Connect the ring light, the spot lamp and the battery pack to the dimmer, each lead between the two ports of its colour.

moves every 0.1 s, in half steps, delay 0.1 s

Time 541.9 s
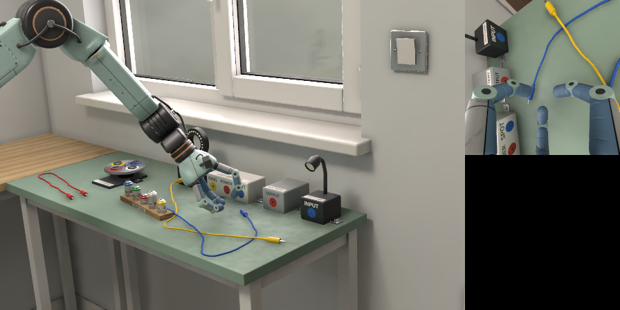C515 R487635632558580486419559504037t500473633i523513633m477513633e396520616

R558502401509538499500
R560508404509536499500
R558510408508532496500
R543516428503522497500
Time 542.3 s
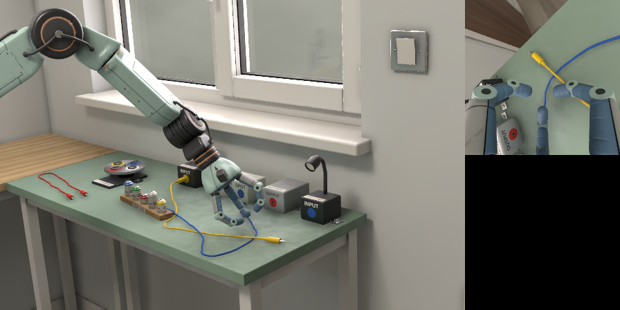C515 R501636608553581475426558533037t500473633i523513633m477513633e406527606

R529520453501510498500
R513512479
R504504495
hold
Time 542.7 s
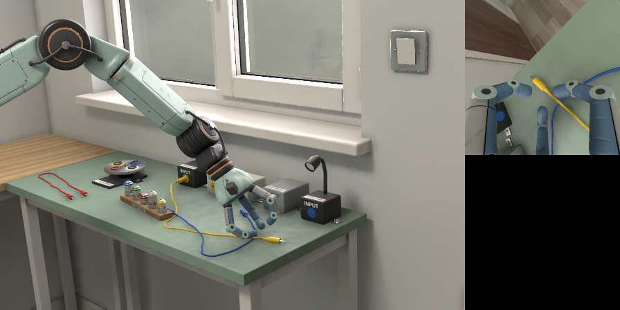C515 R505639601552581473428559537037t500473633i523513633m477513633e409531603

hold
R503502499t500506500i496497500m504497500
R505506497
R507510498t500505500i496497500m504497500
